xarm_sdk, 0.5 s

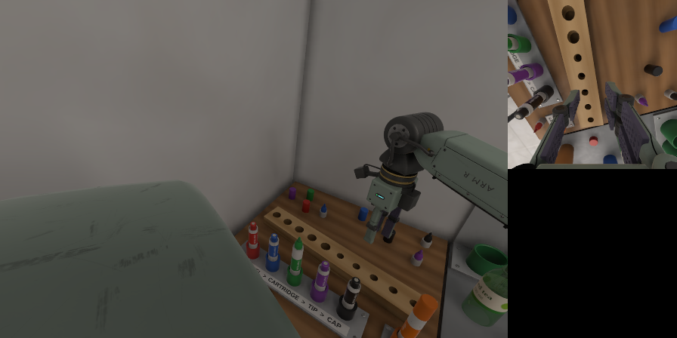R 638 308 946, 0 0 -100, 99 12 0, 38. Base. Camera 198 80 1364, 39 76 -52, 89 -46 0
arm.set_servo_cartesian([638.1, 307.8, 945.8, 179.9, 0.0, 96.9])
arm.set_gripper_position(269)
base.move(0.0, 0.0, 0.0)

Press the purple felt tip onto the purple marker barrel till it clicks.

arm.set_servo_cartesian([751.1, 270.5, 895.9, 179.5, 0.0, 97.0])
base.move(0.0, -0.2, 0.0)
